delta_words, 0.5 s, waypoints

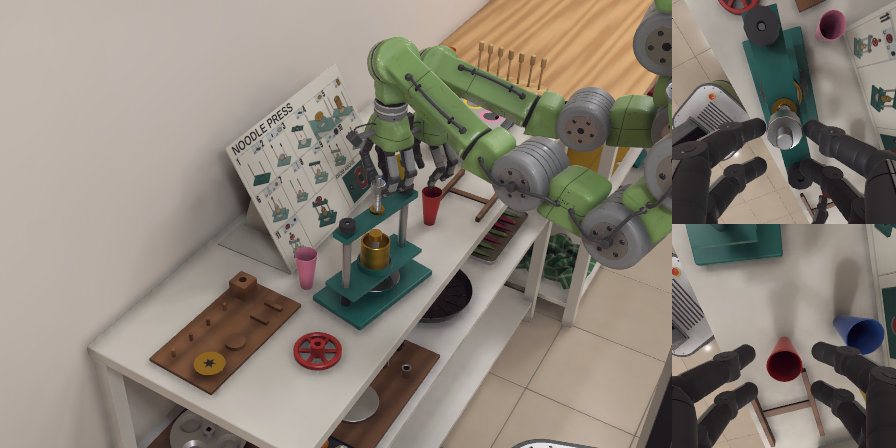R 205 1066 1539, 0 100 0, -68 0 73, 45, tips 18 -31 146, 18 31 147, -18 31 147, -18 -31 147. L 105 954 1345, 0 100 0, -53 0 85, 30, tips 18 23 146, 18 -23 147, -18 -22 146, -18 22 146. Base. Camera 1216, 1 62 79, 100 -1 0

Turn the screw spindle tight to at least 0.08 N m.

R right 0 tipaway 0 close 1t500500500i500501500m500501500r500501500 L left 18 away 8 ccw 64 open 1t500500500i500500500m500500500r500500500 B500500500
